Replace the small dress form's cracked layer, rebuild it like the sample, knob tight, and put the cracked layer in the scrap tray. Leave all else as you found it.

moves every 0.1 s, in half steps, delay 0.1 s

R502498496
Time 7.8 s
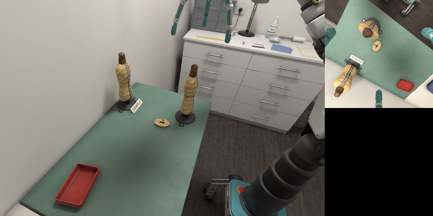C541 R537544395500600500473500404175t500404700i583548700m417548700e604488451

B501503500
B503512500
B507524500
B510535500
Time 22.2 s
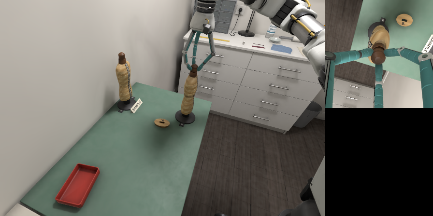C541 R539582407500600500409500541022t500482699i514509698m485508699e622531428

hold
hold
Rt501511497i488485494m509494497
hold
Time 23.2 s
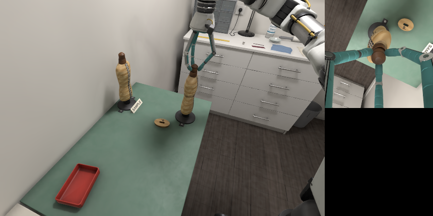C541 R539582407500600500407500536026t500480699i516511699m483510699e623531428

Rt500499500
Ri502501500m499501500
R502496498500524500500t500499500i502501500m498501500
R502496498500566500500i502501500
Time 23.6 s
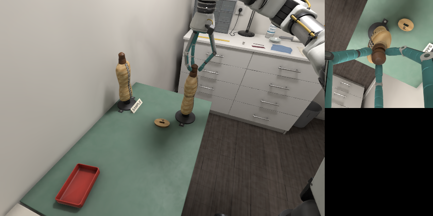C541 R539582407500600500408500539031t500478699i518512699m482511699e623531428

R502496496500604500500i502500501
R500498496500626500500e506500500
R500498496500636500500
R502498496500638500500m499501501
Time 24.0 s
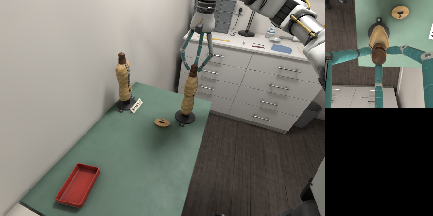C541 R539582407500600500449500586033t500477699i520512700m480511699e623531427

R502498498500640500500
R502498498500640500500
R502496498500640500500e508502500
R502496496500640500500
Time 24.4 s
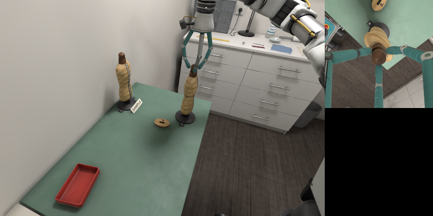C541 R539582407500600500525500597034t500477699i520512700m479512700e623531428

R502496496500640500500
R500498496500640500500
R500498498500640500500e506502500
R500498498500638500500
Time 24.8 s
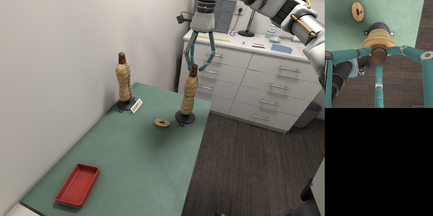C541 R539582407500600500587500550034t500477699i520512700m479512700e623531427

R502498496500638500500
R502496496500638500500
R502498496500640500500e506496498
R502496498500640500500
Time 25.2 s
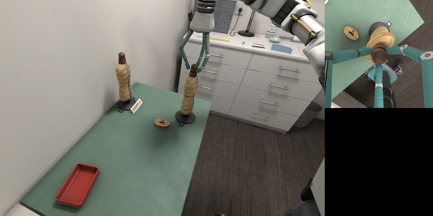C541 R539582407500600499597500474034t500477699i520512700m479512700e623531427

R500496496502640500500
R502498496500640500500
R502498496500640500500
R502498498500640500500
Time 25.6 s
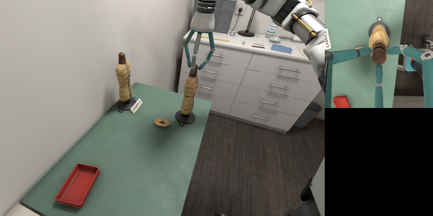C541 R539582407500600500550500413034t500477699i520512700m479512700e623530427

R502496498500640500500e506500500
R500498498500640500500
R500498496500640500500
R502498496500640500500
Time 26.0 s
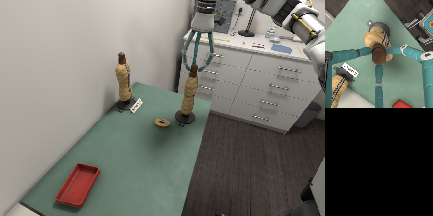C541 R539582407500600500473500404034t500477699i520512700m479512700e623530427

R502496498500624500500
R502496498500596500500
R502494498500564500500
Re508500500
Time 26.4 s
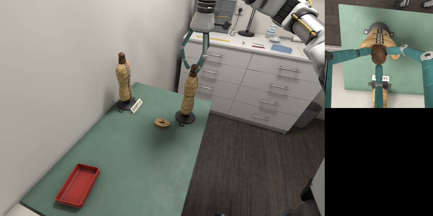C541 R539582407500600500423500436034t500477699i520512700m479512700e623530427

hold
hold
Rt500504501i495497500m505497500
R500498496
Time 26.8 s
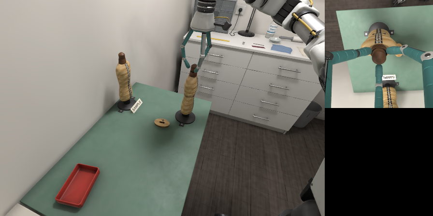C541 R539582407500600500420500440033t500478699i519511700m480512700e623529427

Rt500504501i495497500m505497500
Rt500506500i495497500m505497500
Rt500502499i499500499m505497499
Rt500505498i495497498m505497498
Rt500509497i489494496m510494496
Rt500510497i488493496m510494496
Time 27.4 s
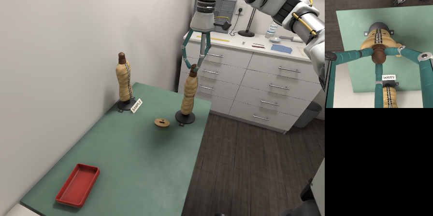C541 R539582407500600500420500440023t500481700i516509700m485509700e623529427

R502498496500476500500
R502496496500434500500
R502496496500394500500
R502496496500370500500e504504500
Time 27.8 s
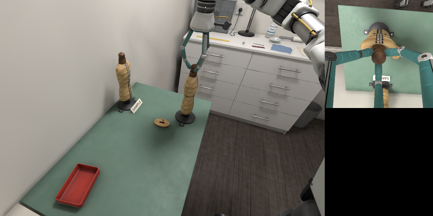C541 R539582407500600500440500420023t500482700i514510700m484508700e623530427

R502496496500360500500i491492496m511496496
R502496496500358500500
R502498496500356500500
R502498498500356500500i492491496m512497496
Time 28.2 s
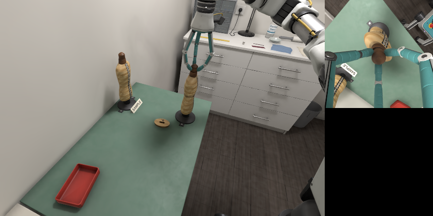C541 R539582407500600500515500401023t500482699i514510699m485508699e623530427

R502496498500356500500e506502500
R502496498500356500500
R502496496500356502500i490490496m512496496
R502498496500356502500t500508498i491491497
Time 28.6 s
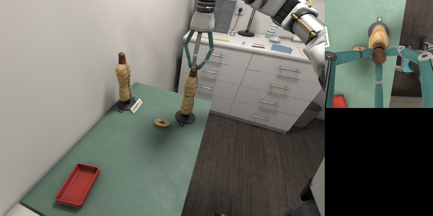C541 R539582407500600500582500443023t500482699i515509699m485509699e623530427

R502498498500356502500
R500496498502358500500m511497497e502502500
R500498498502358500500i490491496
R500496498502356500500
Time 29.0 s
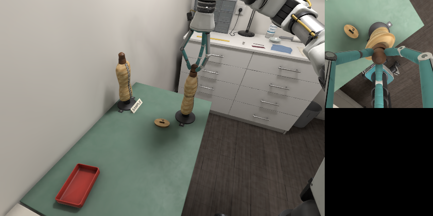C541 R539582407500600500598500520023t500482699i515509700m485509699e623530427

R502498498500356500500
R502498498500356500500e504504500
R500498498500356500500t500509497i489490495m513495495
R500498498500356500500i490490496m512495496
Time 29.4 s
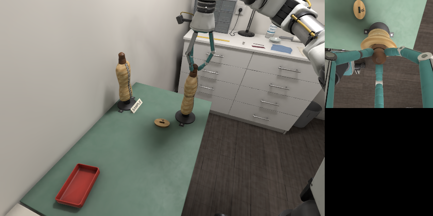C541 R539582407500600500553500585023t500482699i515509700m485509700e623530427

R500498498500356500500
R500498498500358500500i488489495m513494495
R500498496500358500500t500511497i487489495m515494495e504502500
R500498496500356500500
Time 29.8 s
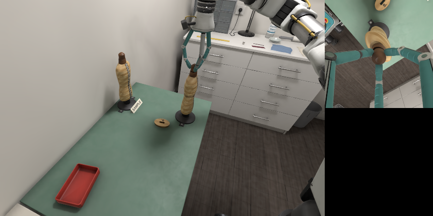C541 R539582407500600500475500597022t500482699i515509699m486509699e622531428

R500496496500356500500
R500498496500356500500i487488495
R500498496500380500500
R500498496500424500500
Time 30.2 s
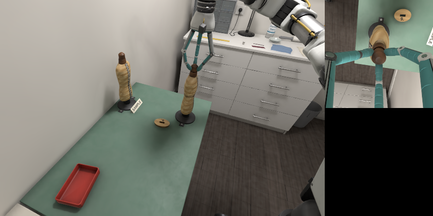C541 R539582407500600500414500551022t500482699i515509699m486509699e622531428

R502498496500464500500
hold
hold
hold
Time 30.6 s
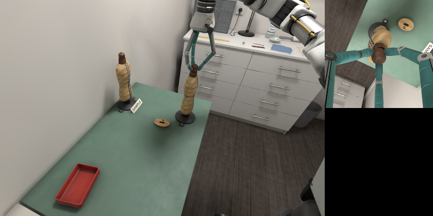C541 R539582407500600500407500537022t500482699i515509699m486509699e622532428

Rt500507498i492492497m509496497
Rt500502499i497497499m503499499
Rt500499500i501500500m499500500
Rt500499500i501501500m499501500
Rt500498500i502501500m499501500
Rt500498500i502501500m499501500
Rt500496500i503501500m497502500
Rt500498500
Ri502501500
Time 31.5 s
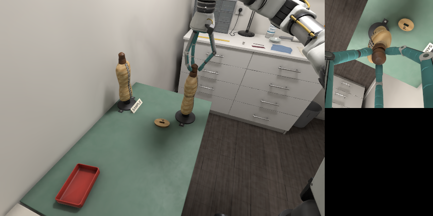C541 R539582407500600500407500537031t500477699i519511700m482511700e622532428

Rm499500500
R500496496500506500500m499500500
R500496496500544500500e508500500
R500496496500586500500t500499500
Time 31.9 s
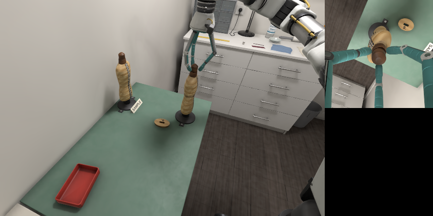C541 R539582407500600500409500542034t500477699i520512700m480512700e622532428

R502496498500618500500
R502498498500632500500
R502498498500638500500e510502500
R502498496500640500500
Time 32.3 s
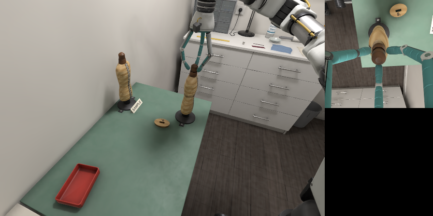C541 R539582407500600500458500591034t500476699i520512700m480512700e622531428

R502498496500640500500
R502498496500638500500
R500498498500638500500
R502498498500640500500e506496498
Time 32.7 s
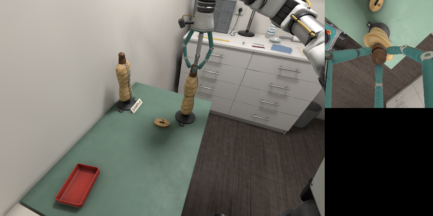C541 R539582407500600499534501594034t500476699i520512700m480512700e623531428

R502496496502640500500
R502496496502640500500
R500496496500640500500
R500498498500640500500
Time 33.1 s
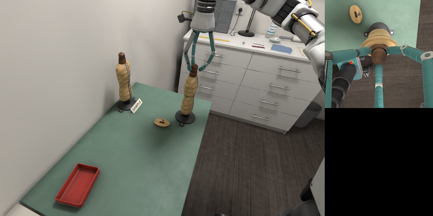C541 R539582407500600500591500541034t500476699i520512700m480512700e623530427

R502498498500640500500
R502498496500640500500e506502500
R502498496500638500500
R500496496500638500500
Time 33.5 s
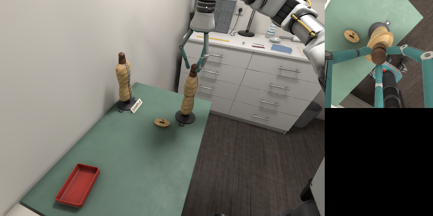C541 R539582407500600500593500464034t500476699i520512700m480512700e623530427

R500496498500640500500
R502498498500640500500
R502498498500640500500e508502500
R502498496500640500500
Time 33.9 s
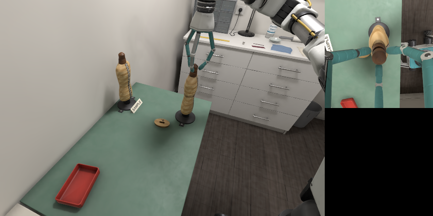C541 R539582407500600500541500409034t500476699i520512700m480512700e623530427

R500496496500640500500
R502496496500640500500
R502498498500640500500e506502500
R502498498500634500500
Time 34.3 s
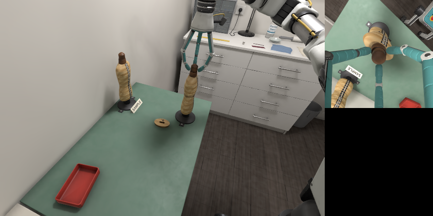C541 R539582407500600500464500407034t500476699i520512700m480512700e623530427

R502498496500610500500
R500496496500580500500
R500498496500548500500
hold
